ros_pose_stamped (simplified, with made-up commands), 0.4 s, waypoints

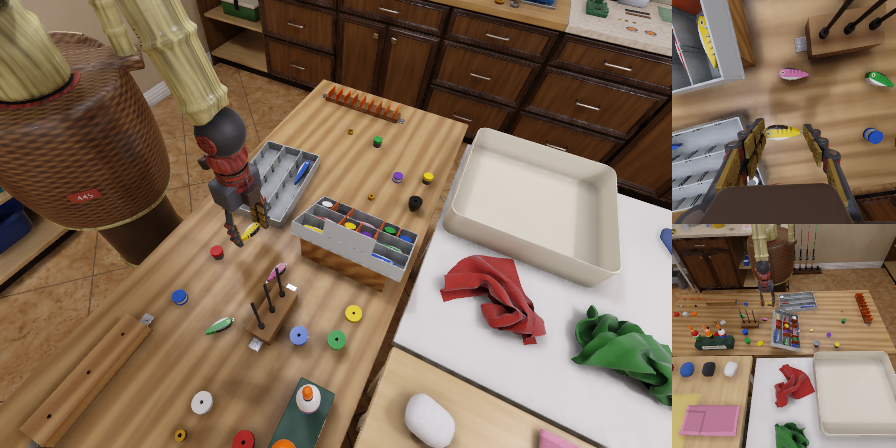R 415 320 86, 1 -1 -100, 52 -85 1, 61. Base. Camera 880 292 707, -52 29 -81, 43 90 5
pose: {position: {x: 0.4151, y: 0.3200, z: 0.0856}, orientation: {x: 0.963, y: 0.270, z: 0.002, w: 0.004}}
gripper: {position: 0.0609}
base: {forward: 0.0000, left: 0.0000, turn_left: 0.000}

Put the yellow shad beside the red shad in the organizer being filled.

pose: {position: {x: 0.3456, y: 0.4008, z: 0.0794}, orientation: {x: 0.931, y: 0.364, z: 0.002, w: 0.001}}
gripper: {position: 0.0549}
base: {forward: 0.0002, left: -0.0001, turn_left: 0.000}
